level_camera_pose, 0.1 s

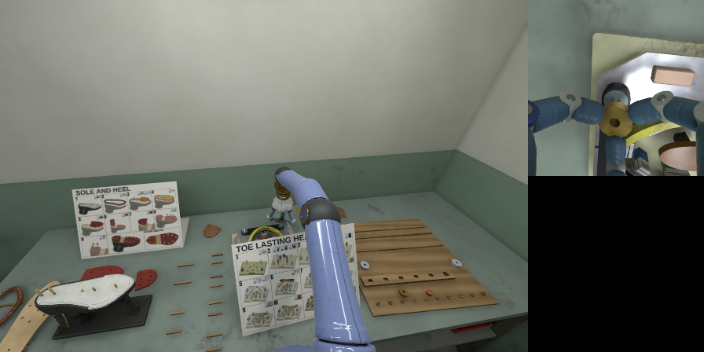R 81 708 690, 1 100 3, -22 3 -97, 24, tips 0 -20 132, 17 10 131, -18 10 131. Base. Camera 807, 0 56 83, 100 0 0
R520677422501600503478503403024t500500500i500500500m500500500 B500500500

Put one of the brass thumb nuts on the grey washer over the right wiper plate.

R520677422500600500477500403009t500505496i494496496m508496496
